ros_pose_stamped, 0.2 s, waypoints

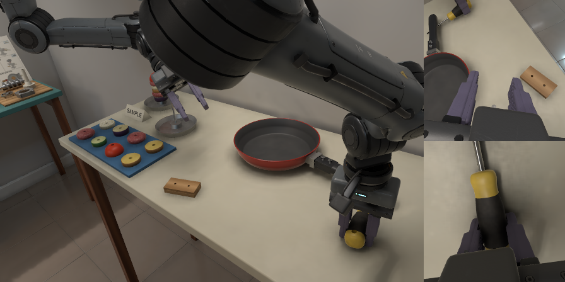R 386 -455 16, 1 0 -100, 38 -93 0, 33. L 297 -76 170, 0 -77 -64, -89 29 -34, 42. Base. Camera -15 -672 475, 43 74 -51, 82 -56 -12
right_pose: {position: {x: 0.3857, y: -0.4547, z: 0.0163}, orientation: {x: 0.981, y: 0.194, z: 0.002, w: 0.002}}
right_gripper: {position: 0.0325}
left_pose: {position: {x: 0.2973, y: -0.0759, z: 0.1700}, orientation: {x: 0.476, y: -0.771, z: 0.360, w: 0.223}}
left_gripper: {position: 0.0423}
base: {forward: 0.0000, left: 0.0000, turn_left: 0.000}

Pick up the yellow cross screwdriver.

right_pose: {position: {x: 0.3530, y: -0.4679, z: 0.0173}, orientation: {x: 0.981, y: 0.194, z: 0.000, w: -0.001}}
right_gripper: {position: 0.0000}
left_pose: {position: {x: 0.3060, y: -0.0780, z: 0.1850}, orientation: {x: 0.365, y: -0.829, z: 0.388, w: 0.169}}
base: {forward: -0.0002, left: 0.0001, turn_left: 0.000}
